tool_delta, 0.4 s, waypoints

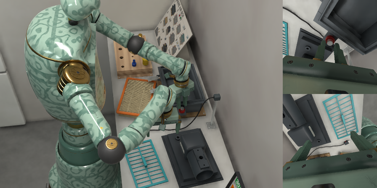R 78 1178 928, 1 100 0, -99 1 -13, 110. L 182 1271 1165, 8 99 -15, 86 1 50, 24. Base. Camera 1397, -1 72 70, 100 1 0

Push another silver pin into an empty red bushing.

R500500500 L652513452500505504509 B500500500
